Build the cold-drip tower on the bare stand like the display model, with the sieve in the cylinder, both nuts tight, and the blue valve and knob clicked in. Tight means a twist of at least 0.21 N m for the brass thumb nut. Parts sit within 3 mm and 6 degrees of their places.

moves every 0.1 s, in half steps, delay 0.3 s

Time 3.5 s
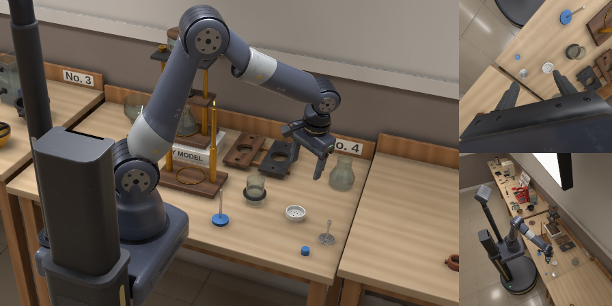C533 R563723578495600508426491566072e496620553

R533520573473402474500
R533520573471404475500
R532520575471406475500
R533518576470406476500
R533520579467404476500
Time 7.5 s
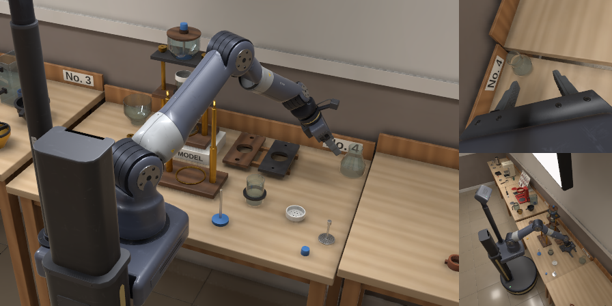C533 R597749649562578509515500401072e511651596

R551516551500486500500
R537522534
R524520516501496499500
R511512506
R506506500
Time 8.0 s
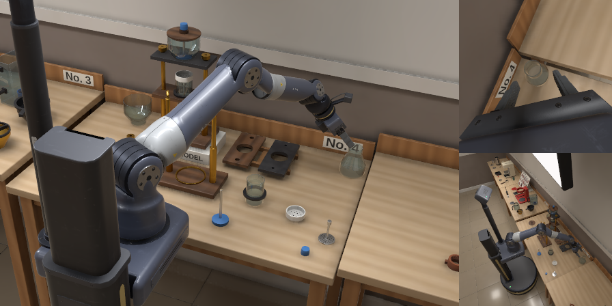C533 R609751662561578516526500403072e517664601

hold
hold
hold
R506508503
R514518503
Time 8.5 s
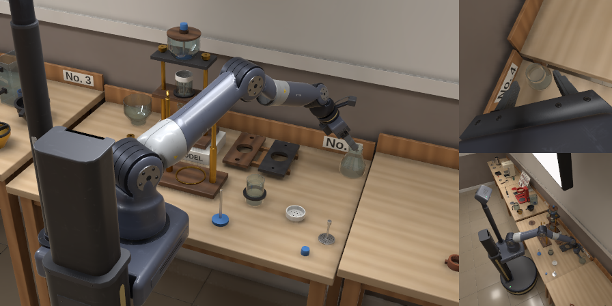C533 R611754664561578517526500404072e519671602

R523530504
R527532505
R525532506
R521524505499500499500
R513514502
R506506500500500500500
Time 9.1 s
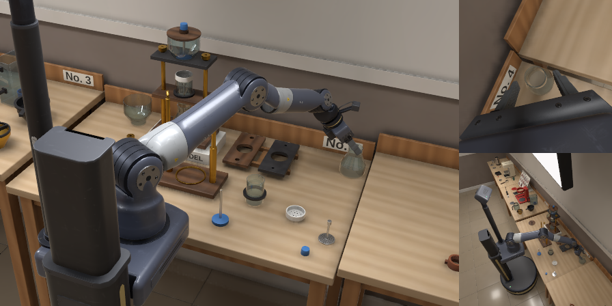C533 R616760665561578516526500404072e522680603

hold
hold
hold
hold
hold
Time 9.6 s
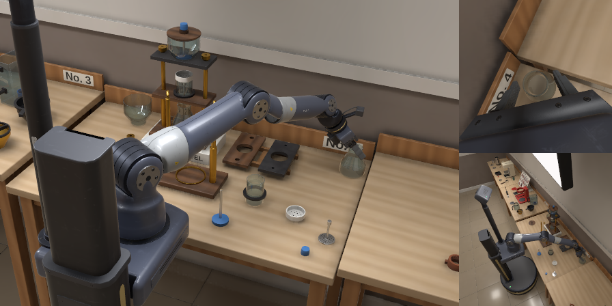C533 R619764666561578516526499404072e524688604

R497498500
hold
hold
hold
R499498499500500500471
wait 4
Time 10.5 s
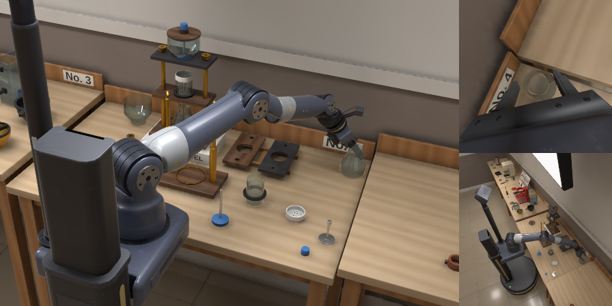C533 R619764666561578516526499404068e524688604

hold
R499490499
R499476499500500500494
R494454500
R489434500
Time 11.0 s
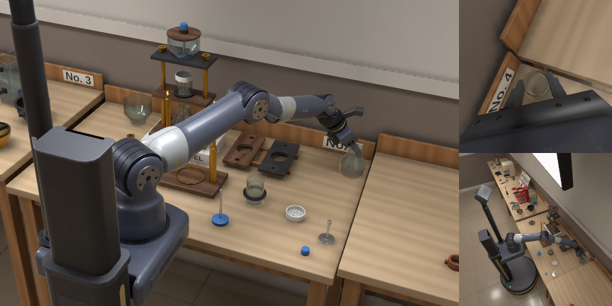C533 R619764666561578516526499404047e524688604

R482432498
R473448492
R461466485500498500500
R446472477
R432476468500496500500
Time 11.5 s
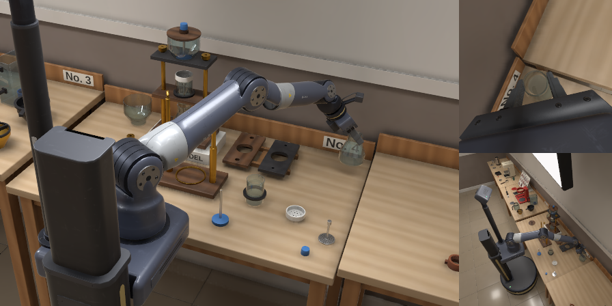C533 R616751666561578516526499404047e522678603

R423478462500496500500
R418478459500496500500
R411478455500494500500
R404476450499492501500
R396476447499492501500
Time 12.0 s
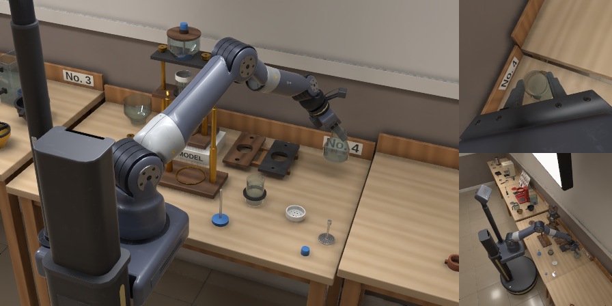C533 R600744658561577518530499404047e513656599

R391478445500492500500
R392482443500490500500
R389482443499490501500
R389484443499490501500
R387486444500488500500
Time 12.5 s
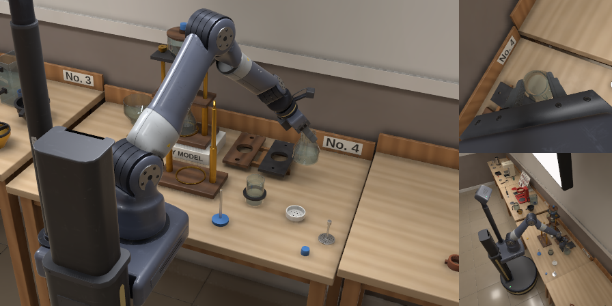C533 R573738645559577523537499407047e498635589

R387488444500486500500
R387490447499484501500
R384494450499484501500
R384498455500482500500
R382502459500478500500
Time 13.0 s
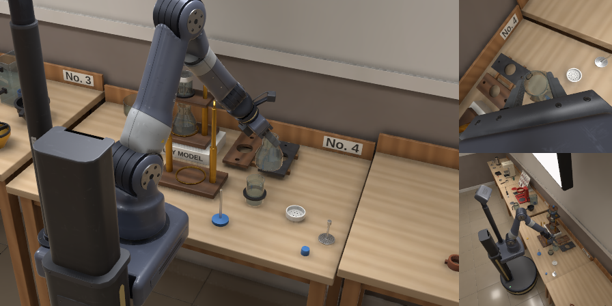C533 R542734630556578530548499412047e481620576

R382510468499474501500
R380516481499470501500
R380526500500464500500
R382534523500460500500
R394542545501460501500
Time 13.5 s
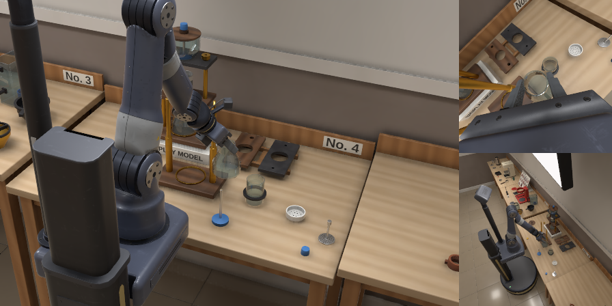C533 R510735619548578539565499424047e466613564

R413544562501464501500
R438540563500472500500
R461530553500482500500
R482518536501490501500
R497508520
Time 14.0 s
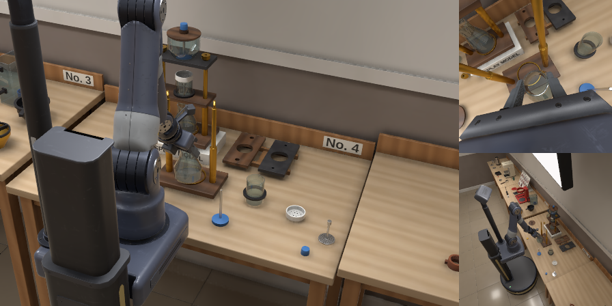C533 R482745628532579553586499449047e461616575

R500502508
R500500503
hold
hold
hold
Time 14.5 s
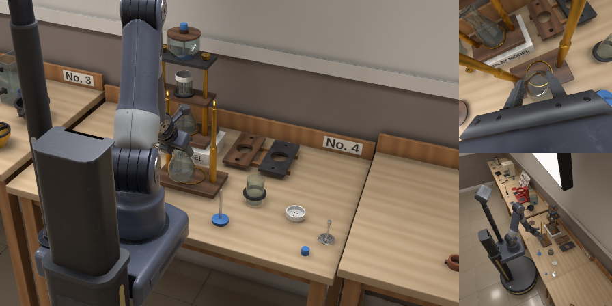C533 R479749635528579555589500454047e460620585

hold
R501500499
R503500497
R503500497
R501500499
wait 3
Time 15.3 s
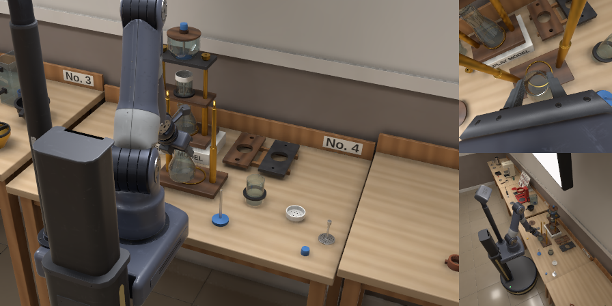C533 R479749635528579555589500455047e460620585

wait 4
R505498509501500499500
R512500519
R520504533
R524508543
R521520540
R516528529
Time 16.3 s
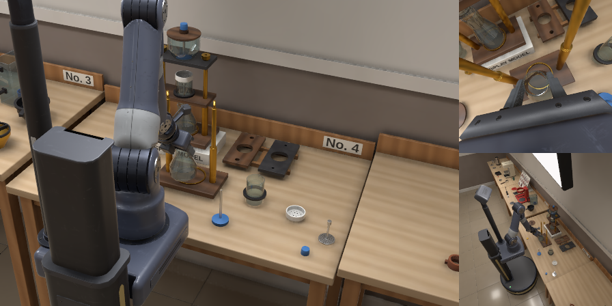C533 R480750637529578555589499454047e461621587

R509530516
R503526503
R500514500
R500506497
hold
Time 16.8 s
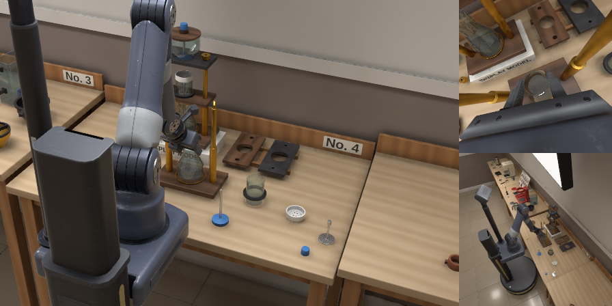C533 R485756646529578555589499454047e465627596

R500500497
hold
hold
R500500497500500500513
hold
hold
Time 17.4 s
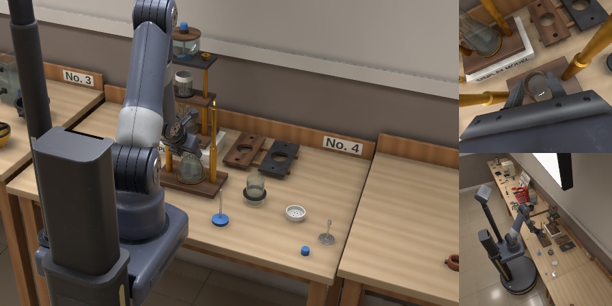C533 R485758646529578555589499454047e465629598

hold
R499494496
R495482489
R488464476
R482446460501500501500
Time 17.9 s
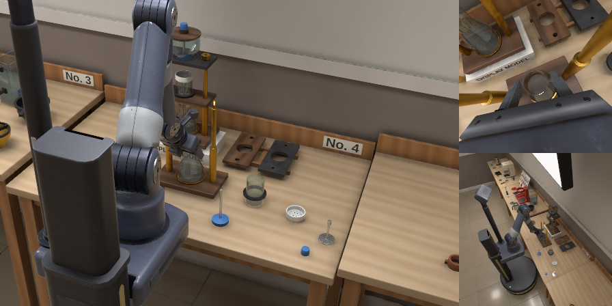C533 R485758645529578555589499454060e465629598

R478432453501506507500
R482428454501516513500
R486436464501520518540
R491454476501520518540
R496466487501518516540
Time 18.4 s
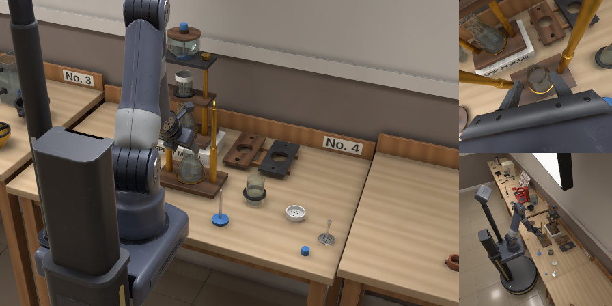C533 R481747638528578555588501453060e461620583

R500472492501518513539
R503474494501518513500
R504474496501520516500
R508472500501524518500
R511468506501530518500
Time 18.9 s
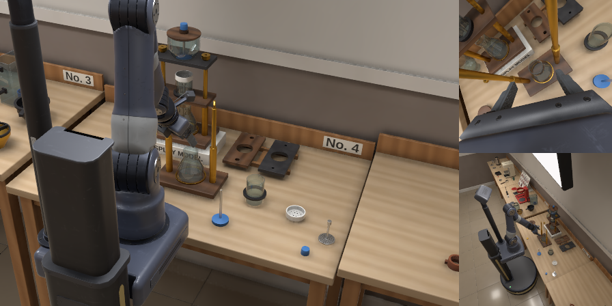C533 R479735632526582552577514438087e458612562

R521464516501542524500
R534460534500562535500
R548460551503578544500
R557470564503588544500
R561484569501590542500
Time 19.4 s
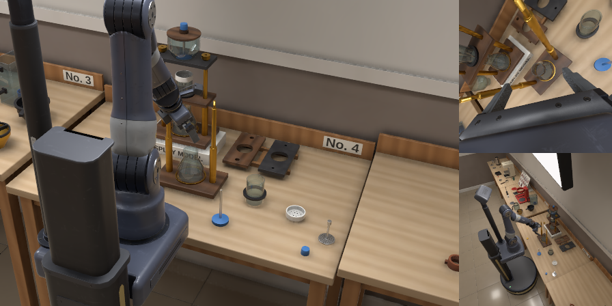C533 R482726634525585546555526421108e458611554

R564500571500594541500
R564516571499594537500
R563530570499596534500
R562542566498596532500
R557554561496596528500
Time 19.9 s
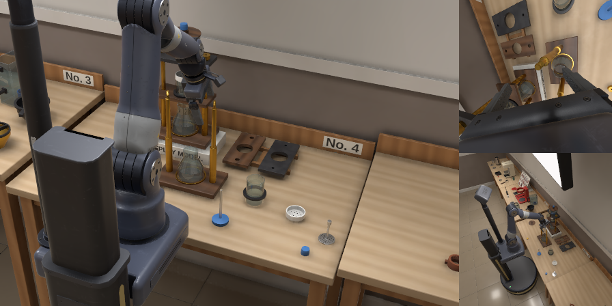C533 R497720651519594528469533411108e464614569

R555564556494596525500
R552576553491598522500
R549584550490592518500
R544592547491576514500
R541596541494554508500
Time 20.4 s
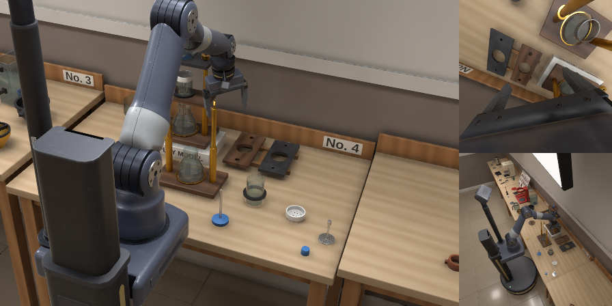C533 R513733668509599510405511472108e479630596

R536596535497530503500
R527586526500512500500
R516564515
R508540506
R501520501
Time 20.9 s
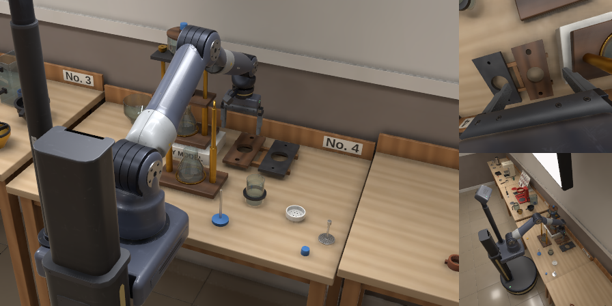C533 R524758680500600499405501532108e491657615

R500506500
hold
hold
hold
hold
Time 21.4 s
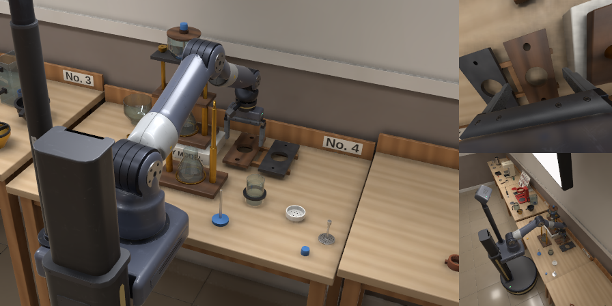C533 R527769683501600500406501533108e494665619

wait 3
R500508497500502500500
R499522496
R499538496499502501500
R500546497
R501542499
R500530497
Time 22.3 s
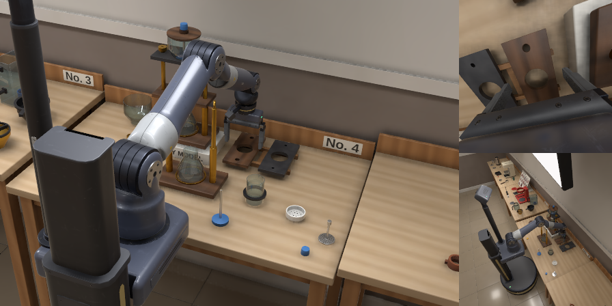C533 R526772682501600499406501534108e494666619

R500518497
hold
R500500500
hold
R499500499
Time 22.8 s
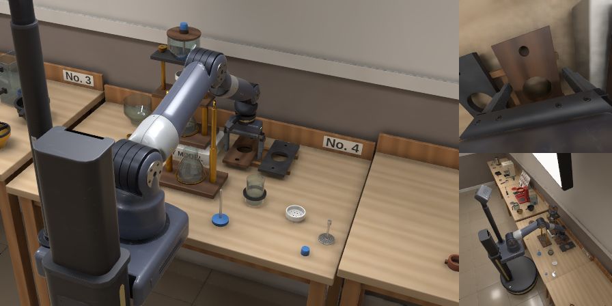C533 R527781682500600499406500534108e495672621

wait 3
R500498497500500500476
hold
hold
R500498500
hold
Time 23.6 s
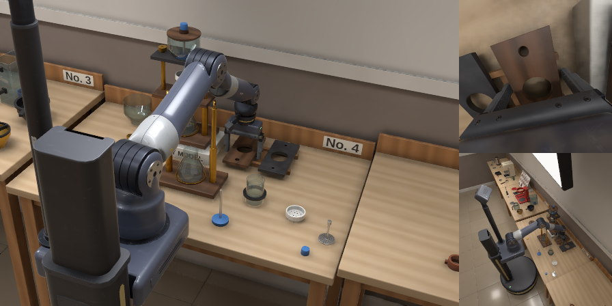C533 R526781682500600499406500534098e495673621

hold
R499490499
R499476499501500499490
R500452497
R499422496
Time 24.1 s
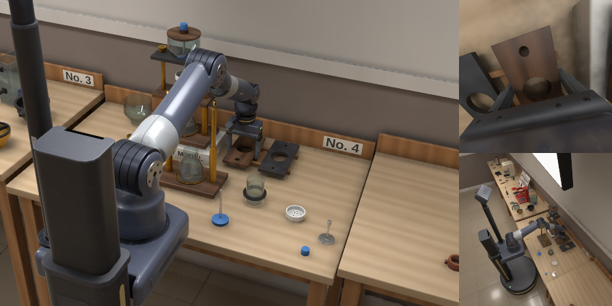C533 R527781682500600499406500534090e495673621

R496398490
R492382483499498501500
R490382471499486501500
R484386457500472500500
R478392444500458500500
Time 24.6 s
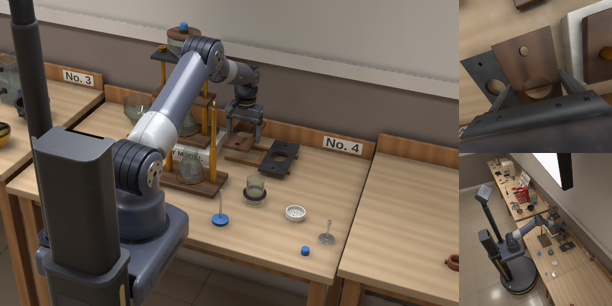C533 R526763681501600500406501534089e493662617

R477396434500446500500
R475400430499440501500
R475398430499438501500
R474396437499438501500
R472392447500438500500
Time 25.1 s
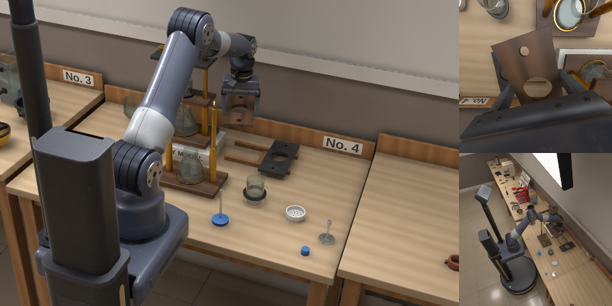C533 R521733668501600500400501499089e486638602

R468390454500436500500
R459390459499432501500
R446398463499430501500
R429414465500430500500
R418444468500438500500
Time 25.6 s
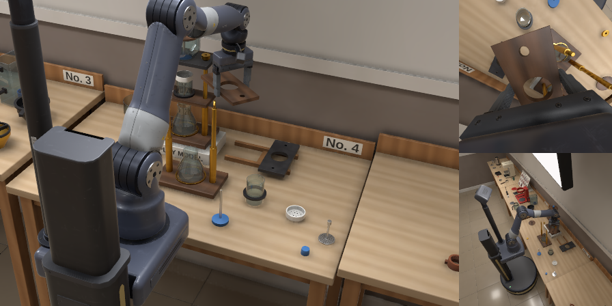C533 R513705653500600500417500443089e476622583

R412482470500450500500
R424508475499466501500
R448520483499482501500
R473520492501492501500
R489514497
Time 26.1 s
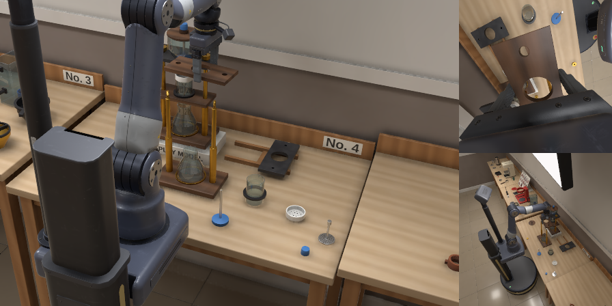C533 R493690644501600500460500408089e465614568

R496506498500500500500
hold
hold
hold
hold
